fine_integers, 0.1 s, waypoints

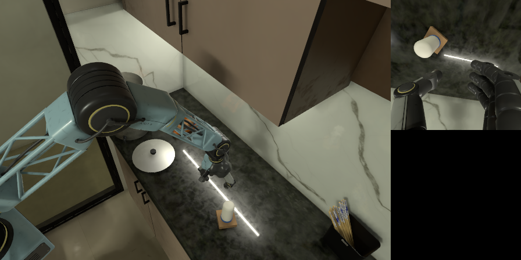R 745 -355 196, 17 -3 -98, 17 99 0, 63, tips 0 -44 176, 30 42 178, 0 42 178, -30 41 178. Camera 160 -621 1141, 58 39 -72, 56 -83 1
74490,-35542,19594,2520,29548,-262,6255,0,-4394,17577,3034,4179,17789,0,4191,17833,-3034,4133,17827

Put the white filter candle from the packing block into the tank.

71786,-40344,18763,2607,30406,-3,6278,0,-4405,17570,3034,4159,17789,0,4200,17826,-3034,4102,17841
